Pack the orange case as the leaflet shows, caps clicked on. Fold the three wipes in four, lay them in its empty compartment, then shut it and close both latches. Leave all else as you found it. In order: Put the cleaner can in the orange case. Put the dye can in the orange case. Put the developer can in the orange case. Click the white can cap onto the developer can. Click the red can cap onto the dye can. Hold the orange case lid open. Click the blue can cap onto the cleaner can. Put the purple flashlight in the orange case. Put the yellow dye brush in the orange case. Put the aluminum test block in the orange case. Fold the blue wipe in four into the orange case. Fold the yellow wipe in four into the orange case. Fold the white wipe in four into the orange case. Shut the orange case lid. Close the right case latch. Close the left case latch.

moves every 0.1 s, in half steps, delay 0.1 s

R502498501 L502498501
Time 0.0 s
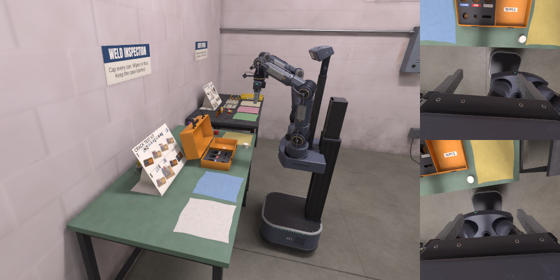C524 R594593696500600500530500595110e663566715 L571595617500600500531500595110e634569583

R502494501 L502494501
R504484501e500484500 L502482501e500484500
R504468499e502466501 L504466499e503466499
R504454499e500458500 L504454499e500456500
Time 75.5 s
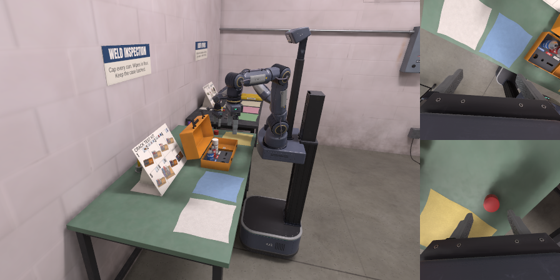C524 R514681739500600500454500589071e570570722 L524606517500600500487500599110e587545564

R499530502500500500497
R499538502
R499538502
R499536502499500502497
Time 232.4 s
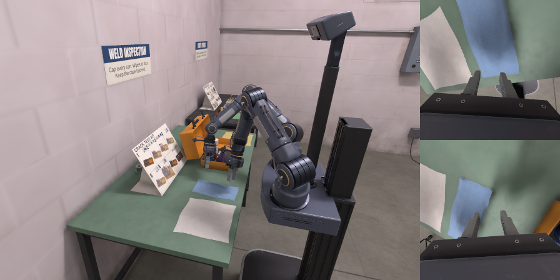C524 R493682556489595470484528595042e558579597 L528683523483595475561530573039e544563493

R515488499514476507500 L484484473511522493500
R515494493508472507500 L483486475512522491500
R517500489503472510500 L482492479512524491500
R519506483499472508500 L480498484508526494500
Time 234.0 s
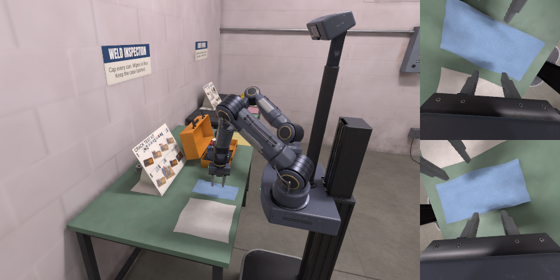C524 R508687544488594467412506547045e563583602 L510686514495600505600505501046e517565464

R520512480501474509500 L480512495504530495500
R513506488501484504500 L479512495504530495500
L480512497506530496500
R501498498 L489508496503518497500
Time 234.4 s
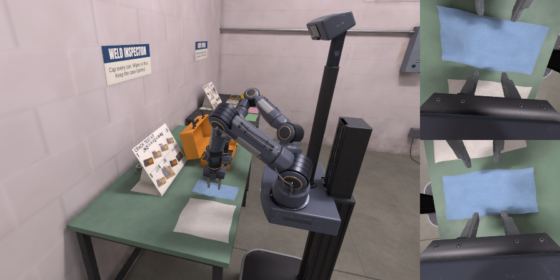C524 R512690540489593465405500530045e562586603 L504690513502600509597501475046e511571457

hold
hold
hold
R500520494 L504518506500500500500e490520509
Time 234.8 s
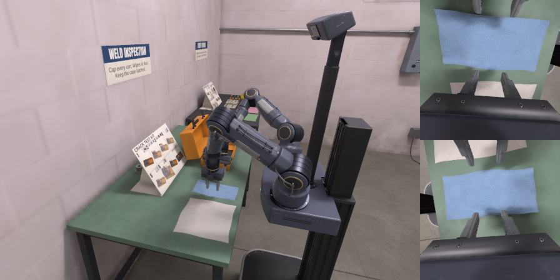C524 R512690540489593465405500531045e562586603 L503690513503599510595500470046e508574455

R498540489 L506538513
R496546486e472538496 L505548515
R496542486e472536494 L504544514
R499530491e480524495 L504528508
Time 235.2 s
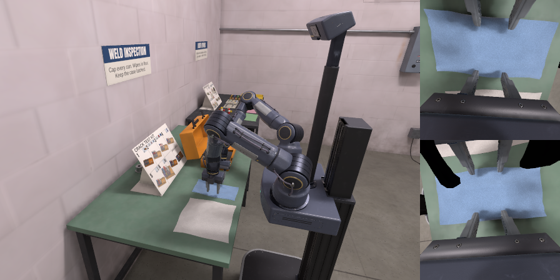C524 R511698538489593464405500531045e558590602 L504699516503599510595500470046e506579459

R499516496e490514499 L503514503
R501508496e492510497 L504510501
R501508496e494508498 L502508501
Re496506499
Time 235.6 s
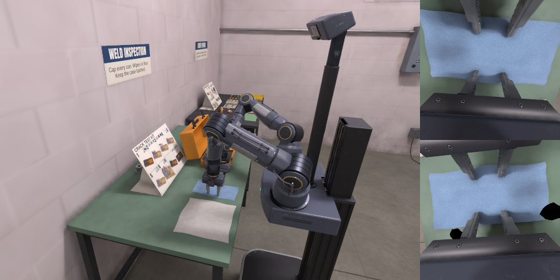C524 R511702537489593464405500531045e555594602 L504702517503599510595500470046e505583462

L501502498500500500497
hold
hold
L501502498500500500509
hold
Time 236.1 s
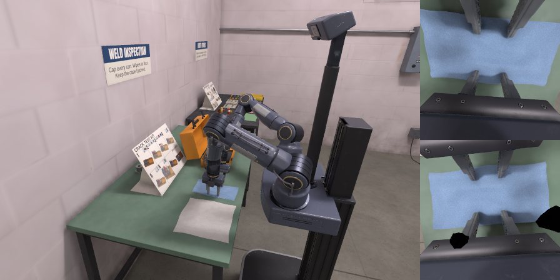C524 R511702537489593465405500531045e555594601 L504702517503599510595500470045e505583462

hold
R501502498500500500493 L503502499500500500496
hold
hold
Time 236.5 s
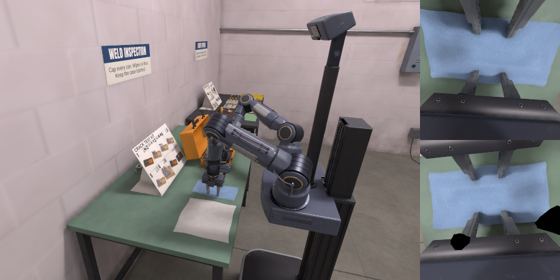C524 R511702537489593465405500531045e555594601 L504702517503599510595500470045e505583462

R503502499500500500504 L501502498502500501493
hold
hold
R501502498500500500494 L501502498500500500495
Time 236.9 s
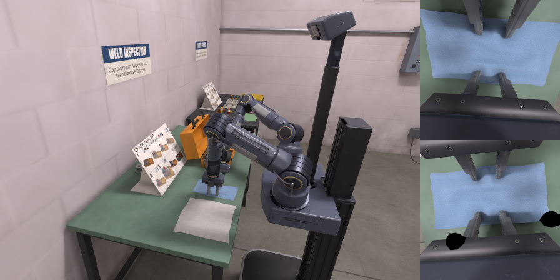C524 R511702537488593464405500531039e555594602 L504702517503599510595500469038e505583462

hold
hold
hold
hold
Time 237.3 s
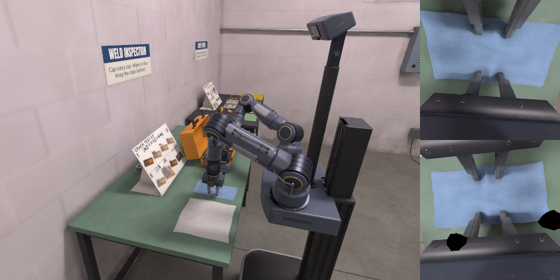C524 R511702537488593464405500530038e555594602 L504702517503599510595500469033e505583462

hold
R502502501500500500494 L503502499500500500494
hold
R503502499
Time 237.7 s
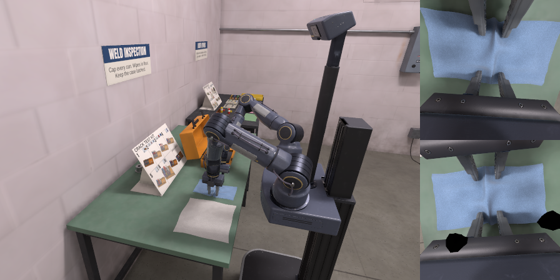C524 R510702537488593464405500530027e555595602 L504702517503599510595500469033e505583462

hold
L501502496
hold
hold
R503502499501500498494 L501502498500500500494
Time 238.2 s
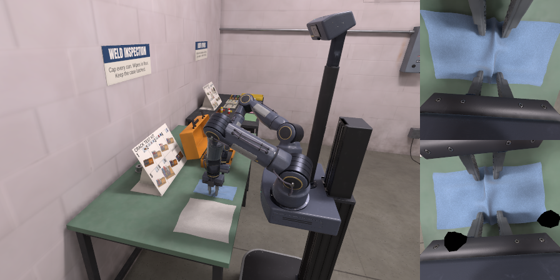C524 R511702537488593464405500530027e555594602 L504702517503599510595500469027e505583462

hold
hold
hold
hold
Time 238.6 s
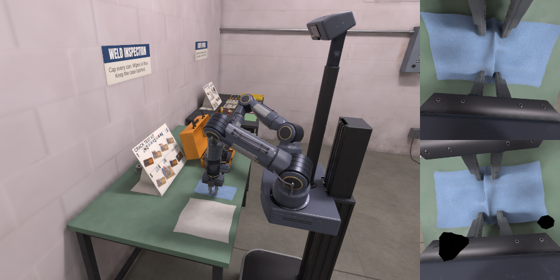C524 R511702537489593464405500531027e555595602 L504702517503599510595500469022e505583462

hold
R503502499500500500494 L501502498500500500495
hold
L501502496500500500495
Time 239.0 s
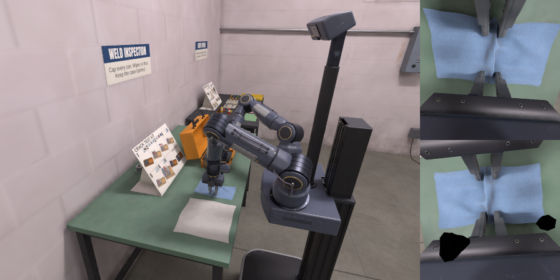C524 R510702537489593464405500531016e555595602 L504702517503599510595500469022e505583462

hold
hold
hold
R503502499500500500494 L501502498500500500494
hold
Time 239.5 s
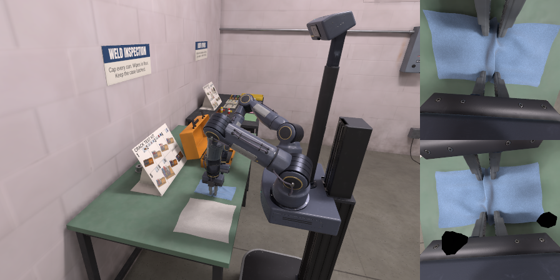C524 R510702537489593464405500531016e555595602 L504702517503599510595500469017e505583462

hold
hold
hold
hold
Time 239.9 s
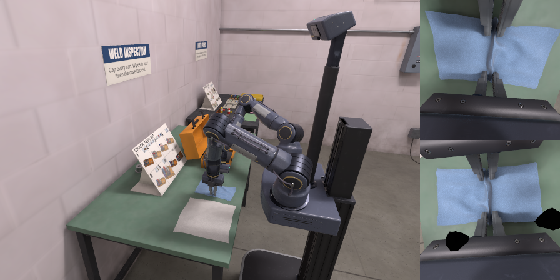C524 R510702537488592464405500531010e555595602 L504702517503599510595500469011e505583462

R503502499501500498497 L503502499500500500497
R503502499501500498505
R502502501 L501502498500500500497
L501502496500500500497
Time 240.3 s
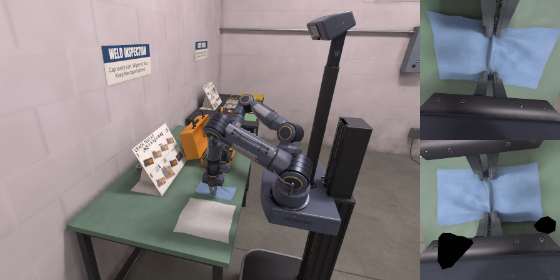C524 R511702537489593464405501531005e555595602 L504702517503599510595500469010e505583462

hold
hold
R502502501502500501497 L501502498500500500497
hold
hold
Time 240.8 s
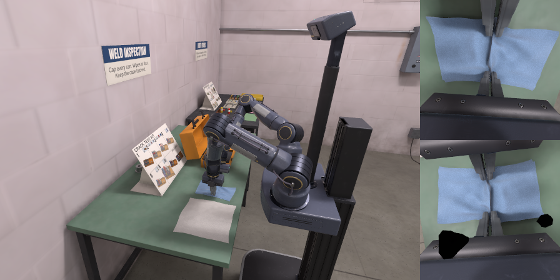C524 R511702537489593464405500531005e555595602 L504702517503599510595500469003e505583462

hold
hold
L503502497500500500504
R503502499500500500504
L501502498
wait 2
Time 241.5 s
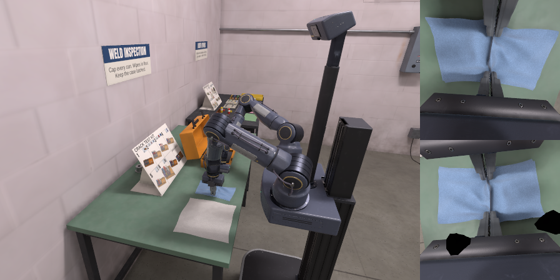C524 R511702537489593464405500531002e555594602 L504702517503599510595500469003e505583462

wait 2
R500496500 L501496498
R502488501 L501488498
R503484499 L503484499
R503482497 L503482497
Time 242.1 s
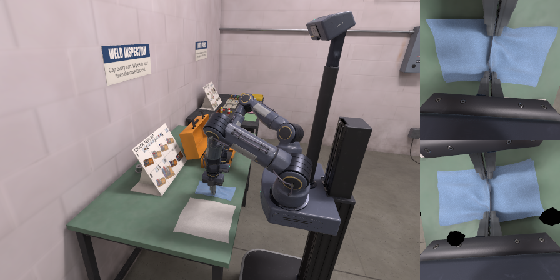C524 R511700537489593464405500531002e556594602 L504701517503599510595500469003e506582462

R501478496 L503480497
R501476498 L501476498
R501472498 L501472498
R503468499 L501468498
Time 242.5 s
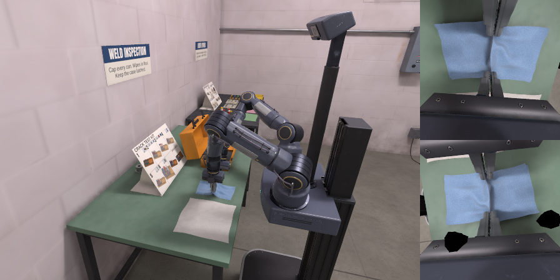C524 R511697537489593464405500531002e557591602 L504697517503599510595500469003e507579460

R503464499 L503464499
R501464498 L503464499
R501462498 L501462498
R501460498 L501460498
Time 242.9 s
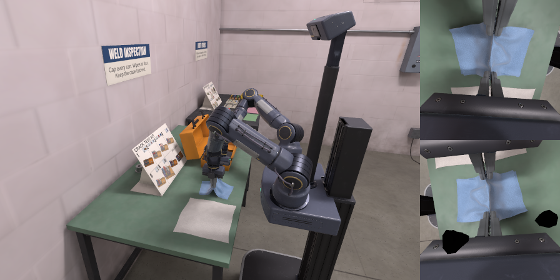C524 R511688537489593464405500531002e560586602 L504689517503599510595500469003e508575457

R503460499 L503460499
R503460499 L503462499
R501460498 L503462499
R501460498 L501460498
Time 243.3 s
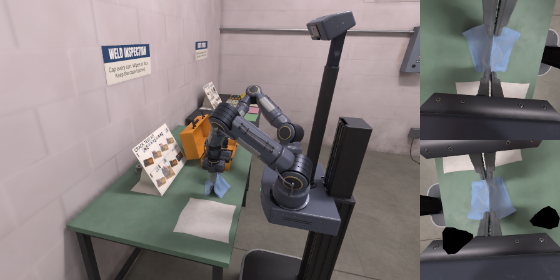C524 R511680537489593464405500531002e564581602 L504680517503599510595500469003e511570454

R503462499 L501460498
R501460498 L501458498
R503460497 L503460499
R503458497 L503460497
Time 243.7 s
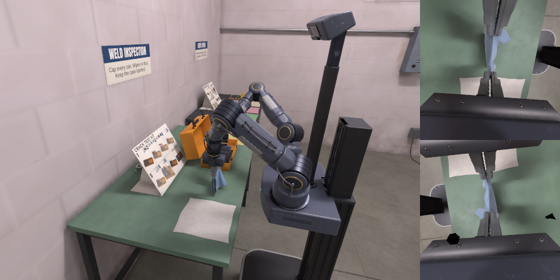C524 R511672537489593464405500531002e568576601 L504673517503599510595500469003e513566451

R505460498 L505458498
R508458496 L508458496
R508458496e519486500 L508458496
R508458496 L508458494
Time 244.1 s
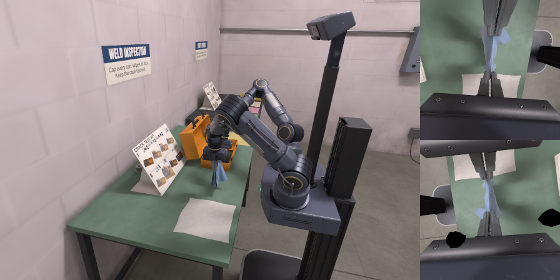C524 R512662537489593464405500531002e572571600 L505663517503599510595500469003e516561447

R510458497 L508458496
R510456495 L510456497
R510456495 L510456495e510488482
R508460494 L510460495
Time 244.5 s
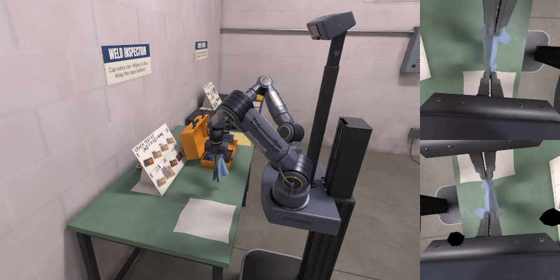C524 R513653536489593464405500531002e577567599 L507653516503599510595500469003e520557444

R506476496 L506476496
L503490499
hold
hold
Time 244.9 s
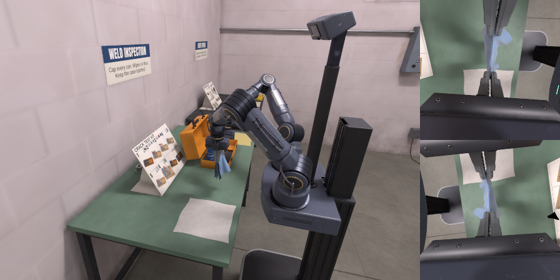C524 R514649536489593464405500530002e580564598 L508649516503599510595500469003e522555442

hold
hold
hold
hold
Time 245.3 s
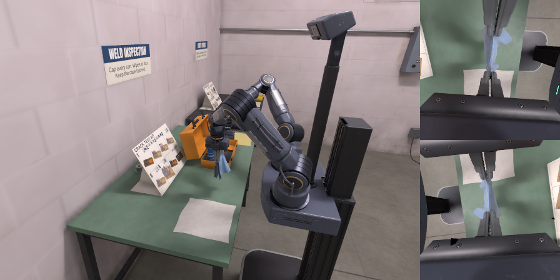C524 R514649536489593464405500531002e580564598 L508649516503599510595500469003e522555442

hold
hold
hold
hold
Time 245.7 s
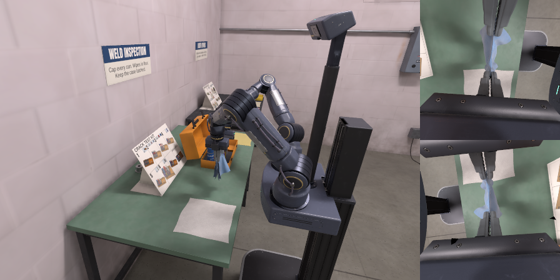C524 R514649536489593464405500531002e580564598 L508649516503599510595500469003e522555442

hold
hold
hold
hold
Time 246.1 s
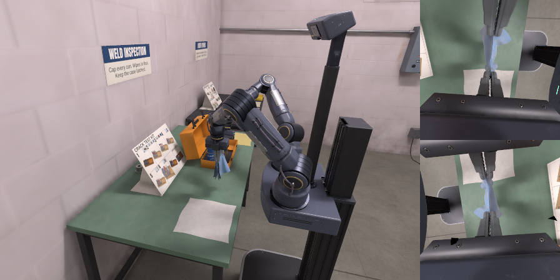C524 R514649536489593464405500531002e580564598 L508649516503599510595500469003e522555442

hold
hold
hold
R501494498503498510500 L501492498503498510500
R500490500506498519500 L501486498506498519500
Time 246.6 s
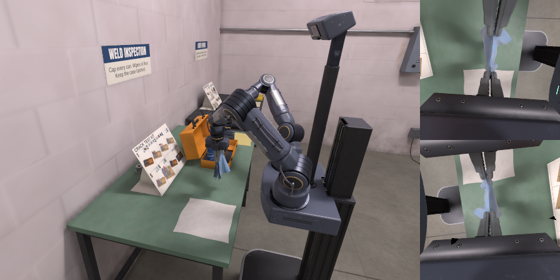C524 R514649536488593464405500530002e580564598 L508649516503599510595501469003e522555442

R500486500507498522500 L503484499509498522500
R498486499507498522500 L501486498509498522500
R498486499507498522500 L498486499507498522500
R498486499507498522500 L500486500507498522500
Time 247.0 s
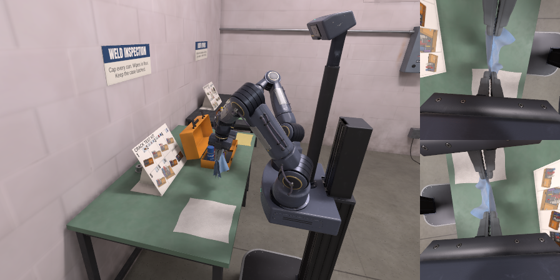C524 R513646536474591469406483528002e586559596 L507646516486598516594518472003e528550440

R498486499507498524500 L500486500507498524500
R498486499507498524500 L501486498507498524500
R498486499507498524500 L499486497507496522500
R498486499507498522500 L499486497507496522500
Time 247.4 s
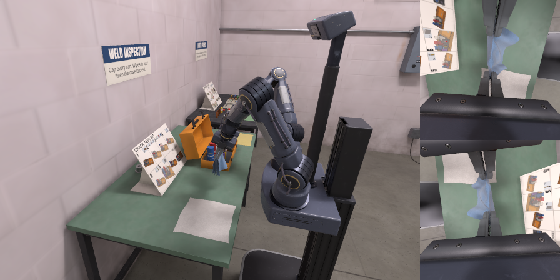C524 R513643537459587473410465526002e592553591 L507643516469593520590535474003e535545441

R497486501507498522500 L500486500505498521500
R498488499505496521500 L500488500505498521500
R501492498504498514500 L501492498504498514500
hold
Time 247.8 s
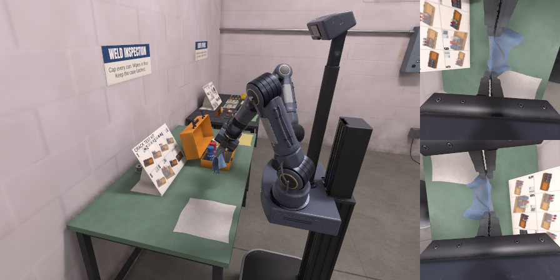C524 R512641537446581475416451522002e597548585 L507641516455586523584549478003e541542442

hold
hold
hold
R503498499
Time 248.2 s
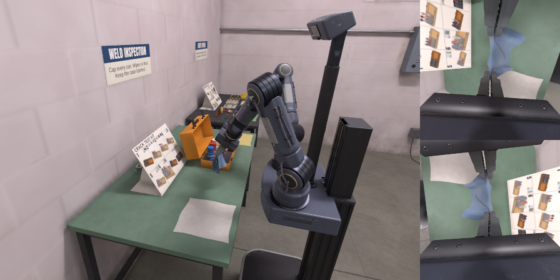C524 R512641537446580475416450522002e597547584 L507641516455586523584550478003e542542442

B500497500
B500491500
B499483500
B499474500
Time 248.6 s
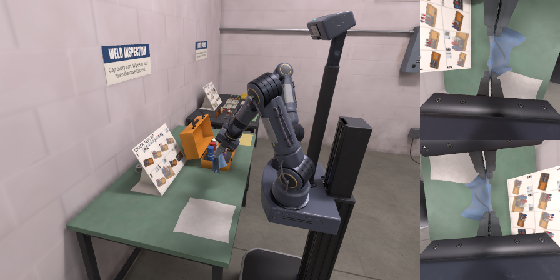C524 R513641539446580476416450522002e598547585 L507641518455586523584550478003e542542444

B499466500
B499458500
B498453500
B498447500
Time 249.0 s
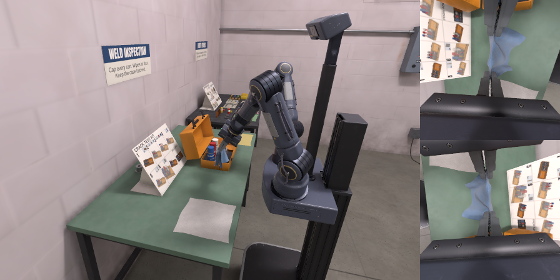C524 R516641552446580476416450522002e602547599 L511641531455586523584550478003e546542457

B497441499
B497438499
B498434500
B498431500
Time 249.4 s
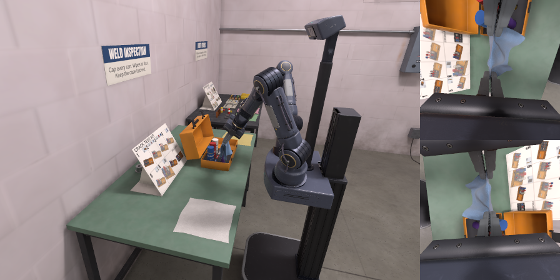C524 R525641579446580476416450522002e610547623 L520641559455586523584550478003e553542481

B497429500
B497428499
R504498501500500500500 B497431499
B497432500
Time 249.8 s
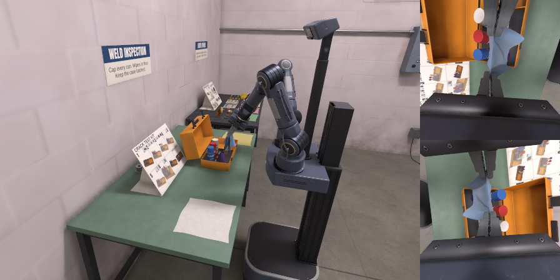C524 R534641609445580475416450522002e618547652 L529641589455586523584550478003e562542511

B497434500
B498437500
B498441500
B498449500
